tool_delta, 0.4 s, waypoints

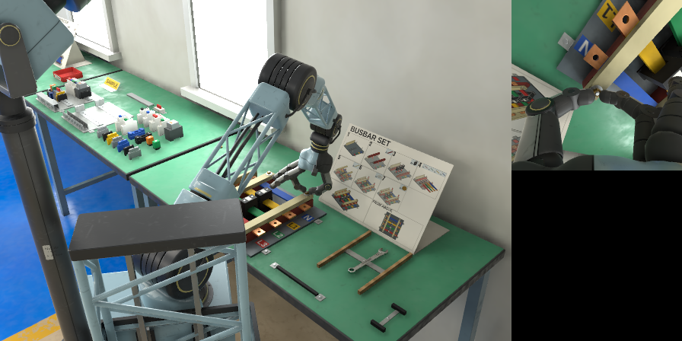R 143 995 1587, -21 98 4, -96 -21 20, 6, tips 0 -15 157, 30 121 160, 0 14 160, -30 121 160. Base. Camera 1066, -2 49 87, 100 4 0

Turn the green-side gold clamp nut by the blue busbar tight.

R500500500500480594494t500505498i500487509m500490495r500489509 B500500500
